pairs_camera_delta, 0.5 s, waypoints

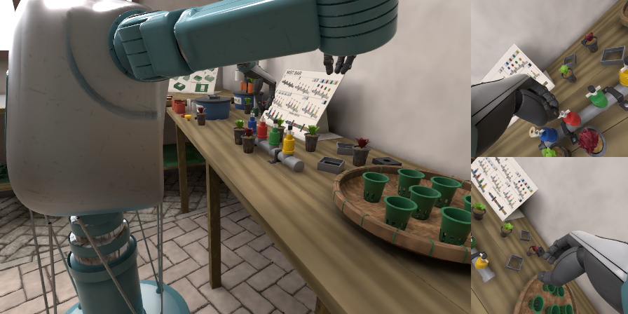R 238 -212 662, 0 94 34, 81 -20 55, 26, tips 15 26 125, 23 67 125, 7 67 125. L 97 -176 956, -1 94 34, -92 13 -38, 2, tips 15 -36 124, 25 -54 125, 6 -53 125. Base. Camera 1078, 1 -94 -34

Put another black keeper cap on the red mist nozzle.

R: position x=+0 y=+0 z=+0 grip=+1 thumb thumb_x=+0 thumb_y=+0 thumb_z=+0 index index_x=+0 index_y=+0 index_z=+0 middle middle_x=+0 middle_y=+0 middle_z=+0 | L: position x=-1 y=+17 z=+8 rotation rx=+0.0 ry=+0.2 rz=+0.0 grip=-2 thumb thumb_x=+1 thumb_y=-13 thumb_z=-4 index index_x=-3 index_y=+9 index_z=-4 middle middle_x=+0 middle_y=+5 middle_z=-2 | base forward=+0 left=+0 turn_left=+0.0
